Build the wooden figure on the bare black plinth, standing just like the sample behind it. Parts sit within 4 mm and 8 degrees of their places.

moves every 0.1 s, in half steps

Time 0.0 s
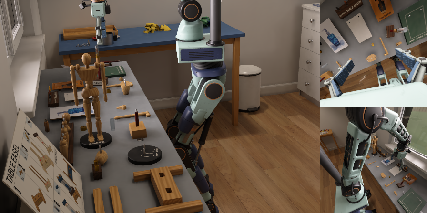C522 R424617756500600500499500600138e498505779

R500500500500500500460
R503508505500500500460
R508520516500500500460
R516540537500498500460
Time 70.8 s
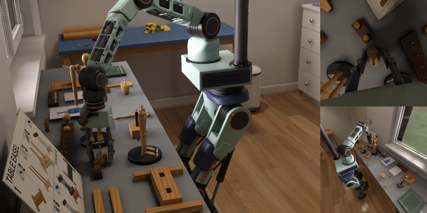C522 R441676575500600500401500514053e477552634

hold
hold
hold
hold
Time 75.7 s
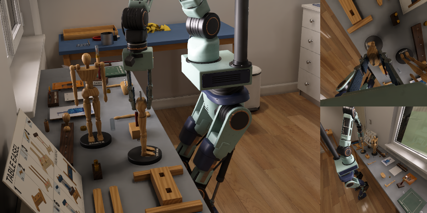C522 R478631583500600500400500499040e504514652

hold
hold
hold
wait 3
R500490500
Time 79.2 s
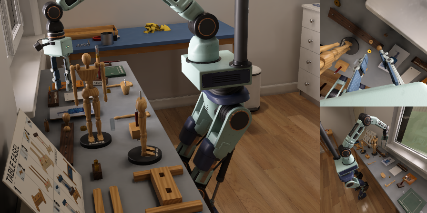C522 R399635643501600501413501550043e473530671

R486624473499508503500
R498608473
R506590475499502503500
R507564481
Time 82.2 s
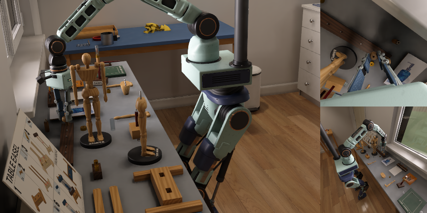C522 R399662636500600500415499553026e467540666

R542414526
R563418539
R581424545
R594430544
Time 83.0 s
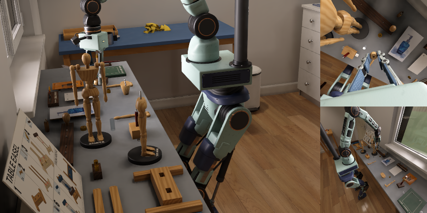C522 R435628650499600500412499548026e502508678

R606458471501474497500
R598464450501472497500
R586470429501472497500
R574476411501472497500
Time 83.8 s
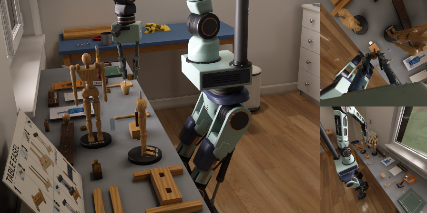C522 R468616616500600502401500511026e517503673

R532490375497486499500
R530490379497490499500
R527490395
R526492419
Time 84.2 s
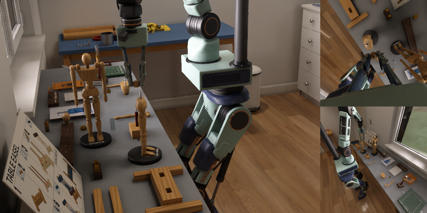C522 R475614590500600502400500503026e509508661

R519494451
R512496474
hold
hold
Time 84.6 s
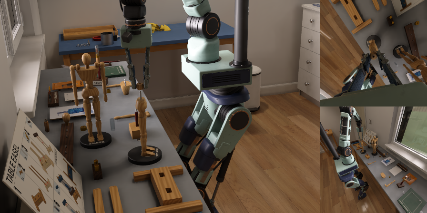C522 R478613582500600501400500503026e508510657

hold
R500500500
hold
R500504500
R500508500
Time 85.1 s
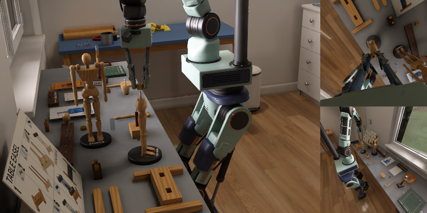C522 R478613582500600501400500503026e508510657

R500512500
R500512500
R500510500
R500510500
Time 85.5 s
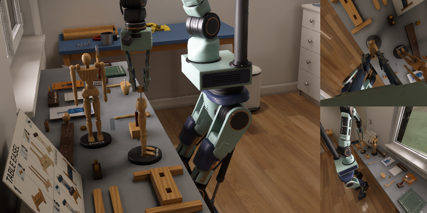C522 R478615582500600501400500503026e508510657

R500512500
R500512500
R500510500
R500510500498500501500
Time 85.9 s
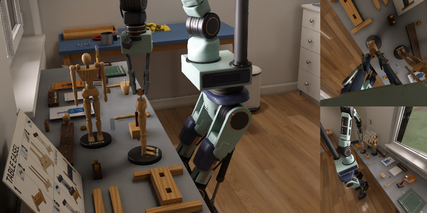C522 R478618582500600501400500503026e507511656

R500510500
R498510501
R498510501
R500510500
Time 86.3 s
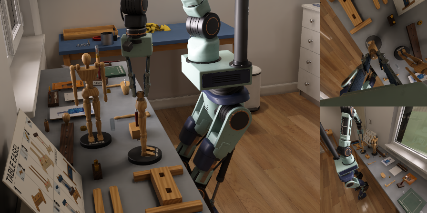C522 R478620583500600500400500503026e507511656

R500510500
R500510500
hold
hold
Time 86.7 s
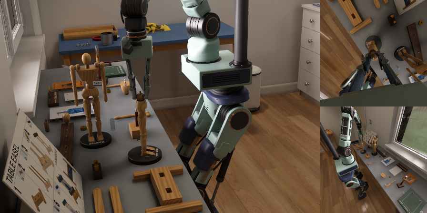C522 R477622582500600500400500503026e506512655

hold
R500500500500500500504
hold
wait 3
R500500500500500500518
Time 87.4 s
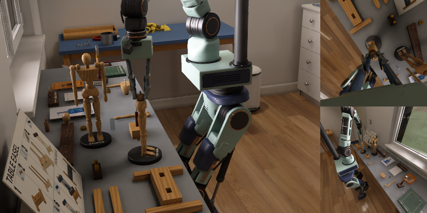C522 R477622582500600500400500503027e506512655

hold
hold
hold
hold
hold
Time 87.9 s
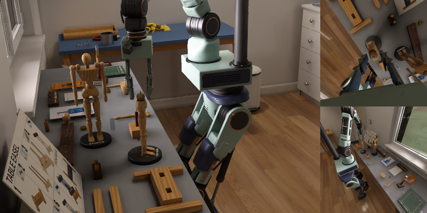C522 R477622582500600500400500503044e506512655

R500482500
R500462500
R500446500
R500442500
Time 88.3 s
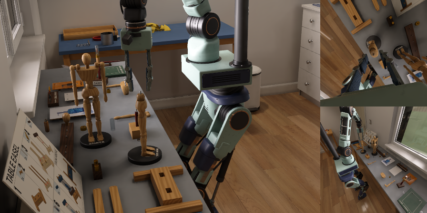C522 R477613582500600500400500503044e508510657

R500446500
R500456500
R500478500
R499494498
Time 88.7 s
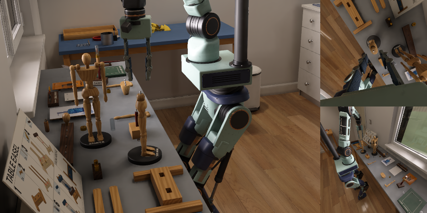C522 R477606582500600500400500503044e511508660

R500500500
hold
hold
B494501500
B484504500
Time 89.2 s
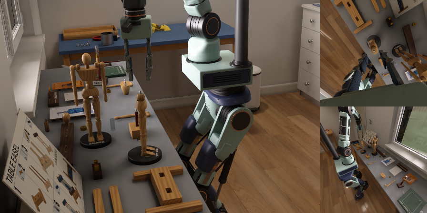C522 R479606583500600500400500503044e511508659

B473507500
B462509500
B453511500
B446513500
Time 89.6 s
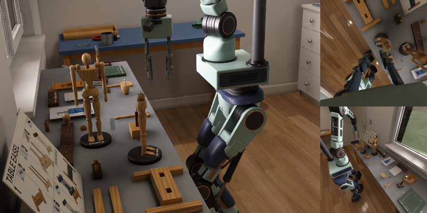C522 R497606582500600500400500503044e527508659

B442515500
B438516499
B437516499
B438515500
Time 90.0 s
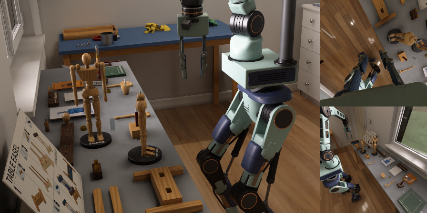C522 R525606582500600500400500503044e555508659

B441514500
B447513500
B453511500
B463509500
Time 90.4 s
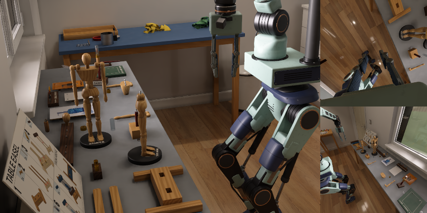C522 R549606581500600500400500503044e579508658

B473507500
B484504500
hold
hold
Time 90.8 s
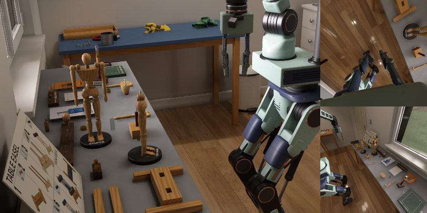C522 R555606581500600500400500503044e588508658

hold
hold
hold
hold
R498500501
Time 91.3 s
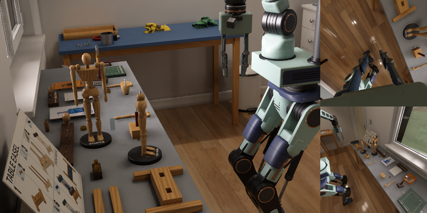C522 R554606581500600500400500503044e587508658

R491504512
R482508528
R464516552
R447522574503498501500
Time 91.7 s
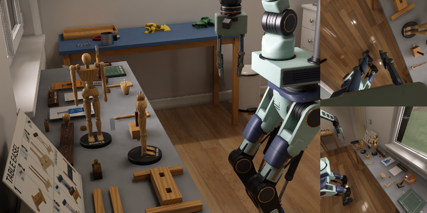C522 R550608587500600500400500503044e588507661

R436526588
R432528593504498500500
R430528596504498500500
R430528596505496501500
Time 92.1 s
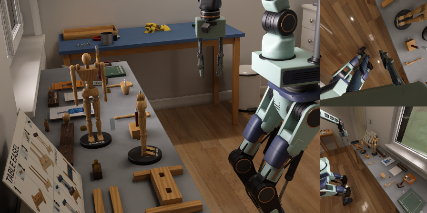C522 R536614607500600502400500501044e586506668

R431528598505496501500
R431528595505496501500
R430526596508496502500
R428528597508496502520
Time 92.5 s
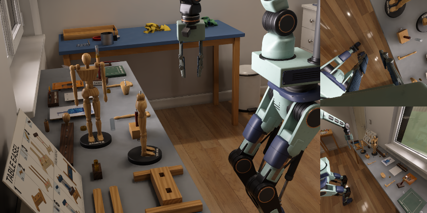C522 R521620629500600507400500498044e581507672

R428528597507498500500
R431528598507496500500
R431526595507496503500
R431528598507496503500
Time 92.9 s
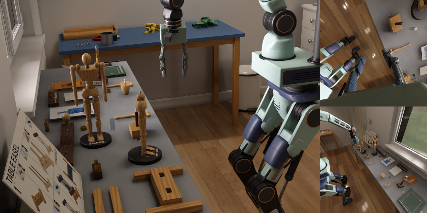C522 R505626650499599511400500495064e573511677

R431528598508496502500
R431530598508496502500
R434528596508496502500
R435530598507496500500
